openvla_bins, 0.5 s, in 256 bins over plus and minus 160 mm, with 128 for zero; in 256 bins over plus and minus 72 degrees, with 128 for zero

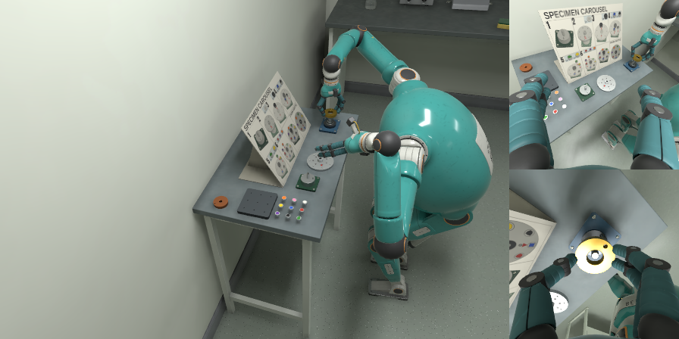R 336 -259 1813, 10 73 68, 93 -31 19, 50, tips 0 -33 145, 12 34 146, -12 33 146. L 271 -92 1324, -37 -9 92, 83 -48 28, 126, tips 0 75 145, 12 -74 147, -12 -74 147. Base. Camera 1143, -8 -74 -67

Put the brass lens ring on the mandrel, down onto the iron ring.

129 135 135 128 128 128 70 128 128 128 128 128 128 128 128 128 128 128 128 128 128 128 255 128 128 128 128 128 128 128 128 128 128 128 128
